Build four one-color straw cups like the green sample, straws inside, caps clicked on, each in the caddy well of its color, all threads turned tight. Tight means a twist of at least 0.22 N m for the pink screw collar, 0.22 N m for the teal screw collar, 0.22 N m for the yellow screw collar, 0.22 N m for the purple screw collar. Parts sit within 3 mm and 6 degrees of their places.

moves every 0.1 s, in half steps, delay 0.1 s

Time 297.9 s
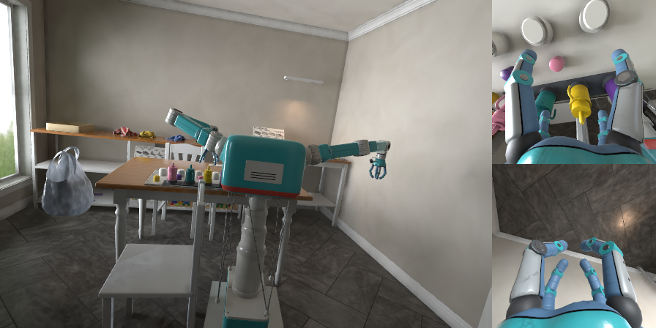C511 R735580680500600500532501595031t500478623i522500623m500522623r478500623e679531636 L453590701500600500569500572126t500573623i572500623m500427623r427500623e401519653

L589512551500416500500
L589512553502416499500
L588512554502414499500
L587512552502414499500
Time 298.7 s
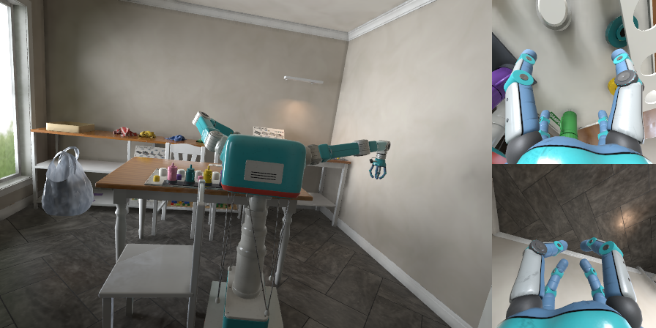C511 R735580680500600500532501595031t500478623i522500623m500522623r478500623e679531636 L495597726499600499444500583126t500573623i572500623m500427623r427500623e442521687

L562516538502440499500
L542516525502458499500
L525514514500476500500
L510508505499488498500
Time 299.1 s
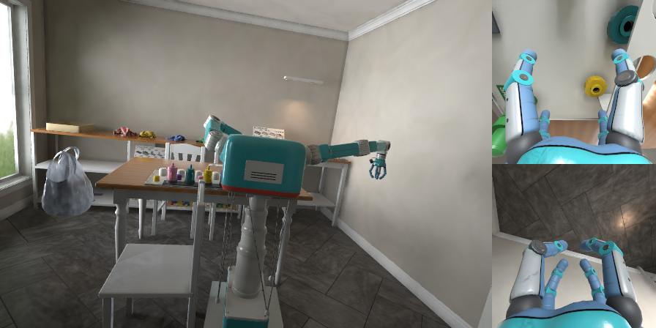C511 R735580680500600499532501595031t500478623i522500623m500522623r478500623e679531636 L507601733499600500417499556126t500573623i572500623m500427623r427500623e452524690

hold
L499496498
hold
hold
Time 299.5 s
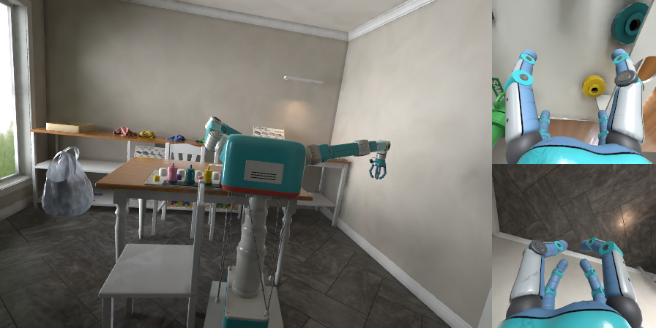C511 R735580680500600499532501595031t500478623i522500623m500522623r478500623e678531636 L508602734500600499414500552126t500573623i572500623m500427623r427500623e454525691

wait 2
L499516498
L497536499
L496548500
L496550500
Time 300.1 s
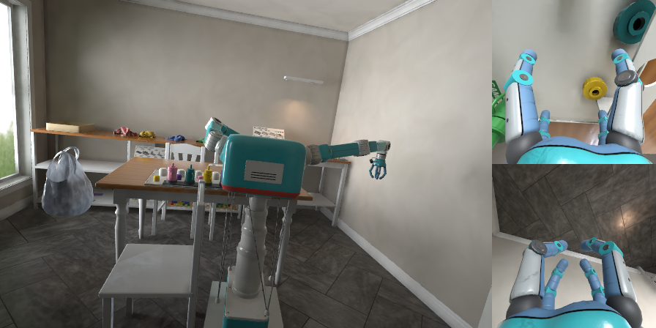C511 R735580680500600499532501595031t500478623i522500623m500522623r478500623e678531636 L508606734500600499415500552126t500573623i572500623m500427623r427500623e454528691

L499546496
L499534498
L500524500
L499518498
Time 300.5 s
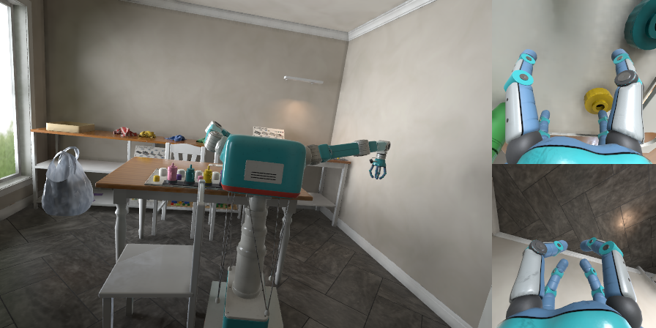C511 R735580680500600499532501595031t500478623i522500623m500522623r478500623e678531636 L507617734500600499415500552126t500573623i572500623m500427623r427500623e455534693

hold
hold
hold
L510498492
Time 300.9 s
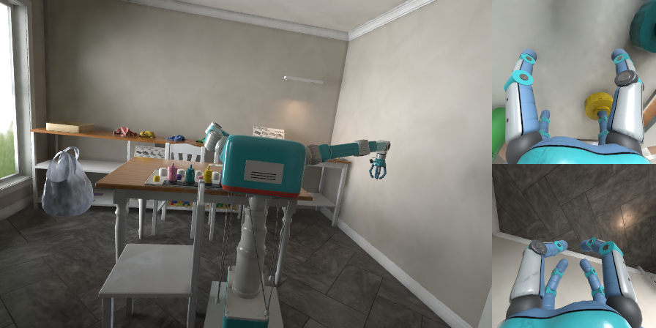C511 R735580680500600499532501595031t500478623i522500623m500522623r478500623e678531636 L507619733500600499415500552126t500573623i572500623m500427623r427500623e455535693

L518498486
L523498482
L523496482
L523496482
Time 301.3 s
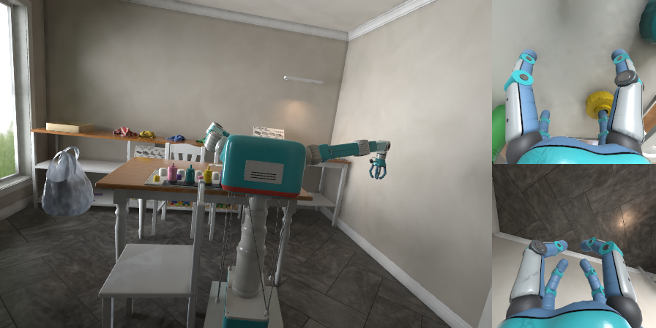C511 R735580680500600499532501595031t500478623i522500623m500522623r478500623e678531636 L511619731500600500414500552126t500573623i572500623m500427623r427500623e458534693

L525496482
L521498483
L516498487
L510498492
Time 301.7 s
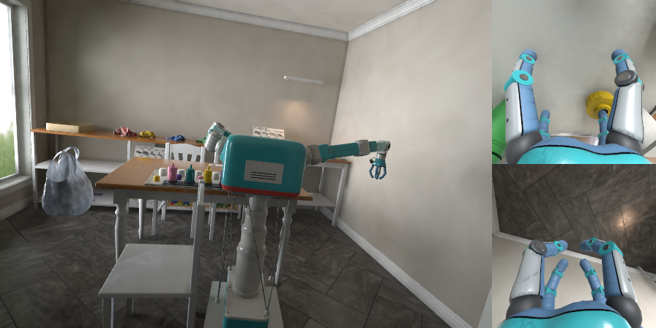C511 R735580680500600499532501595031t500478623i522500623m500522623r478500623e678531636 L516619727500600500414500552126t500573623i572500623m500427623r427500623e460534693

L505494496
L501484497
L499474498
L499470498
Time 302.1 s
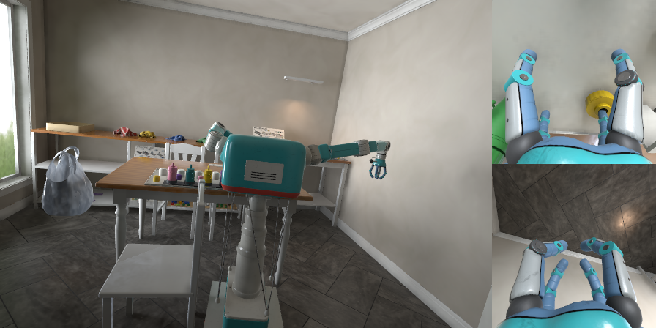C511 R735580680500600499532501595031t500478623i522500623m500522623r478500623e678531636 L517617727500600500415500552126t500573623i572500623m500427623r427500623e460532693

L499472498
L500482500
hold
hold
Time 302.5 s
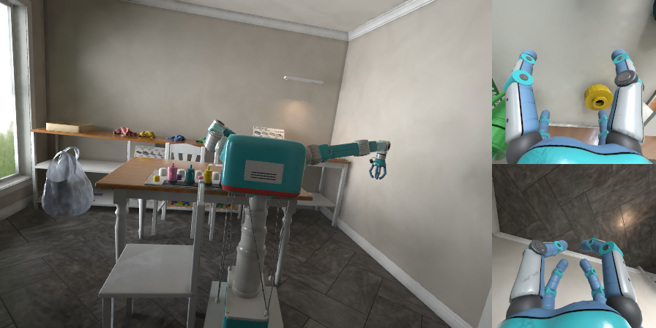C511 R735580680500600499532501595031t500478623i522500623m500522623r478500623e678531636 L517613727500600500415500552126t500573623i572500623m500427623r427500623e460530692

hold
L499482498t500491500i491500500m500508500r508500500
L499464498t500487500i488500500m500512500r512500500
L503444501t500488500i488500500m500511500r511500500
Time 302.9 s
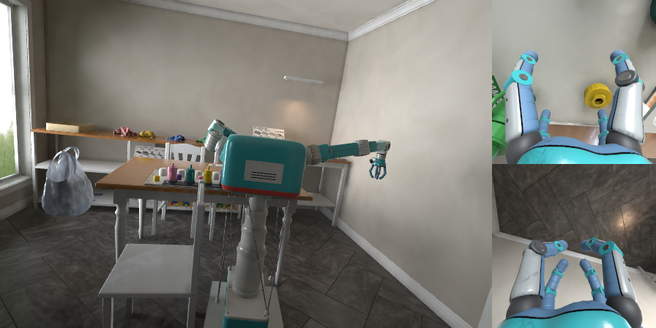C511 R735580680500600499532501595031t500478623i522500623m500522623r478500623e678531636 L517611727500600499414500552123t500568623i568500624m500432624r432500624e460530692

L505428507t500491499i489500499m500510499r510500499
L511416522500494500500t500494500i489500500m500510500r511500500
L518416536500490500500t500495500i488500500m500511500r511500500
L529450553501488502500t500495500i489500500m500511500r512500500
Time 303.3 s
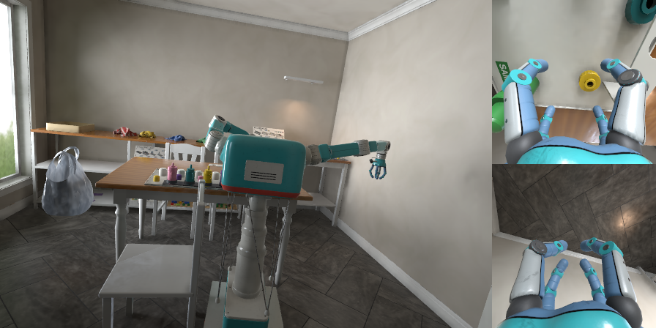C511 R735580680500600499532501595031t500478623i522500623m500522623r478500623e678531636 L519595730500600500413500549098t500556623i554500623m500445623r445500623e460523691

L535490563501484502500t500494500i495500500m500509500r504500500
L528522549500488500500t500493500i495500500m500504500r504500500
L513538529502492499500t500492500m500503500r503500500
L505536513t500495500i486500498m500513498r514500498
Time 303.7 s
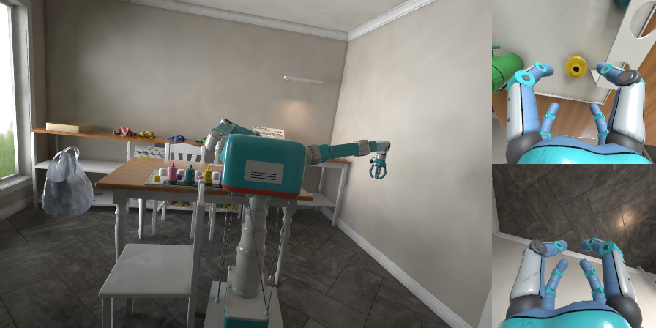C511 R735580680500600499532501595031t500478623i522500623m500522623r478500623e679531636 L525595742500600499409500541082t500549623i546500623m500454623r453500623e473527692

L501524504t500501500i499500500m500502500r503500500
L500510500t500496500i495500500m500506500r506500500
Lt500498500i506500501m500495501r496500501
L499498498i504500500
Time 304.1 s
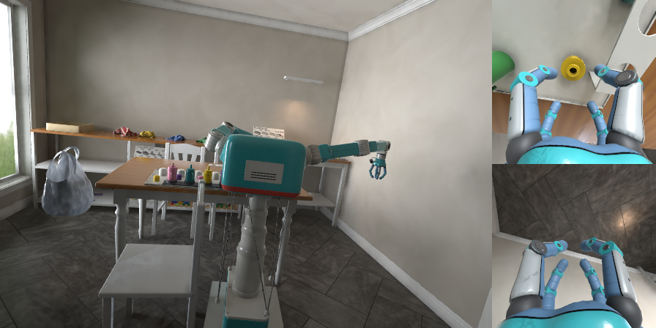C511 R735580680500600499532501595031t500478623i522500623m500522623r478500623e678531636 L526600743500600500408500540072t500545623i540500623m500460623r460500623e475532692

Li504500500m500496500r496500500
hold
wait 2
L499494498
hold
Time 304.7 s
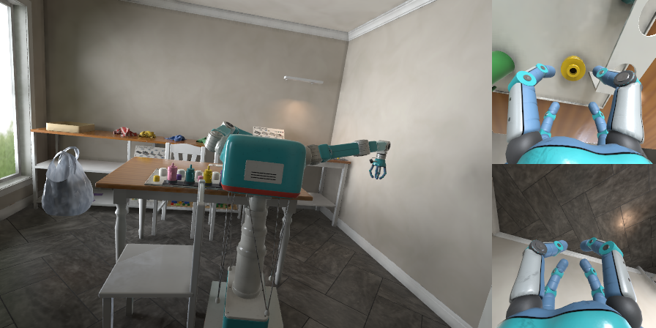C511 R735580680500600499532501595031t500478623i522500623m500522623r478500623e678531636 L526600743500600500408500540075t500544623i544500623m500456623r456500623e475532692

L500504500
L500516500
L499514498
hold
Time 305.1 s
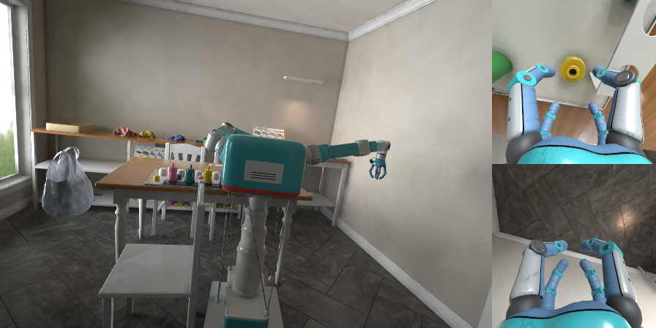C511 R735580680500600499532501595031t500478623i522500623m500522623r478500623e678531636 L525602743500600500408500540075t500544623i544500623m500456623r456500623e475533692

hold
hold
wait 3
L502516499
L504536499
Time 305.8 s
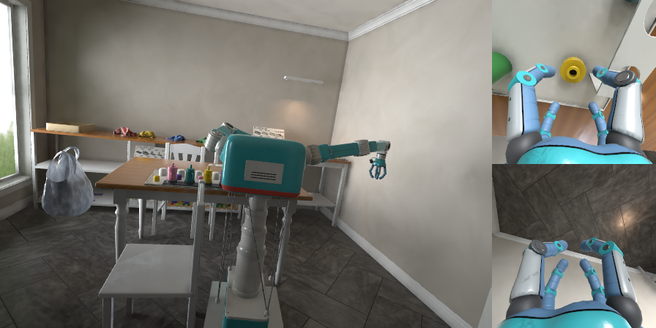C511 R735580680500600499532501595031t500478623i522500623m500522623r478500623e678531636 L525603743500600500408500540075t500544623i544500623m500456623r456500623e475533692

L503552497
L502558495
L501554497
L501546497
